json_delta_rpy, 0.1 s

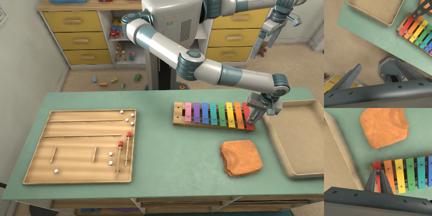R 696 135 858, 0 0 -100, -74 -67 0, 15. L 431 334 1026, 0 0 -100, 24 -97 0, 128. Base. Camera 960 -454 1658, -53 22 -82, 40 92 -1

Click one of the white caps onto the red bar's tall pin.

{"right": {"position": {"x": 0.0, "y": -0.3, "z": -3.0}, "grip": 0.06}}
